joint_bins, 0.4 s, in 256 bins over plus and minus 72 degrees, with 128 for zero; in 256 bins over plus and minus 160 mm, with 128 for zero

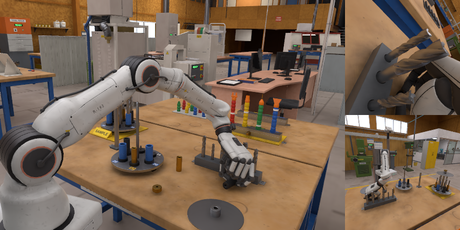R joints 29 56 64 -66 94 72, 556 -435 2, -23 12 -97, -50 -87 1, 9, tips 24 43 155, 25 86 157, 9 62 91, -14 58 81, -31 59 73. Torso joints 496. Base. Camera -402 -498 539, 91 30 -28, 32 -95 3

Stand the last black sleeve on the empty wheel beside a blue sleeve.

128 126 130 128 128 128 0 128 128 128 128 128 128 128 129 127 128 129 127 128 128 128 128 128 128 128
